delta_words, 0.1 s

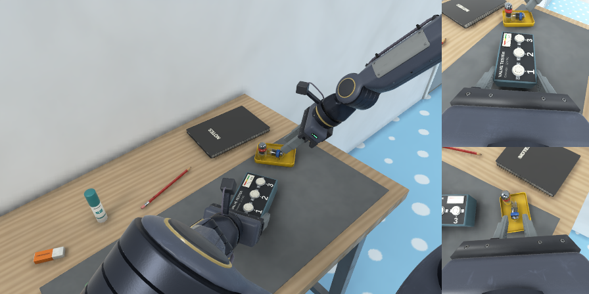R 135 577 660, -58 79 20, 33 0 95, 31. L 16 607 466, 33 59 74, 91 0 -41, 80. Camera 631, -5 66 75, 100 7 0

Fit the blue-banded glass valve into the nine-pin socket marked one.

R left 16 down 24 away 3 tipaway 0 L down 1 away 1 tipaway 0 close 10
